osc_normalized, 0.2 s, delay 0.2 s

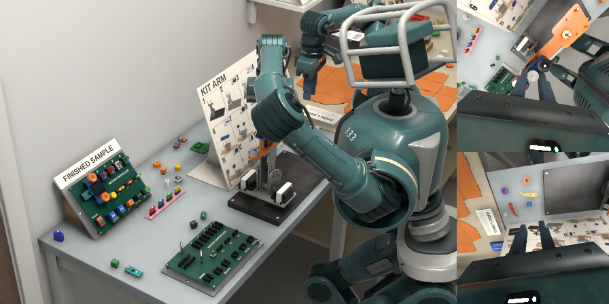R 263 -258 1001, 0 -1 -100, 23 97 -1, 25. L 326 17 1046, 0 0 -100, -98 -19 0, 23. Base. Camera 60 1492 1935, 20 -81 -54, -97 -24 0

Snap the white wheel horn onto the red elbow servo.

[0.000, 0.000, 0.000, 0.000, 0.000, 0.000, 0.55, 0.000, 0.000, -0.026, 0.000, 0.000, 0.000, 0.78, 0.000, 0.000, 0.000]
